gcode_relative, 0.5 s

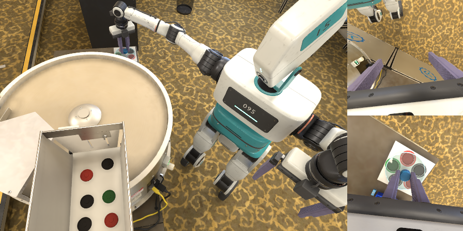R 73 -793 48, 0 0 -100, -96 27 0, 28. L 368 209 399, 0 0 -100, 0 100 0, 128. Base. Camera 695 54 975, -45 -30 -84, -67 74 9

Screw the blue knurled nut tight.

T1 G91 G1 X0.3 Y-0.1 Z-0.2 A0.0 B0.0 C-56.4 S0.4
